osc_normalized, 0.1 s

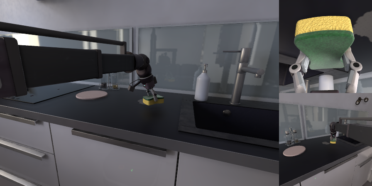R 874 -238 970, 26 -26 -93, 72 70 0, 46. Camera 212 -385 1174, 92 31 -26, 32 -95 2

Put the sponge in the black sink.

[-0.019, -0.127, -0.006, 0.009, 0.010, 0.001, -0.27]
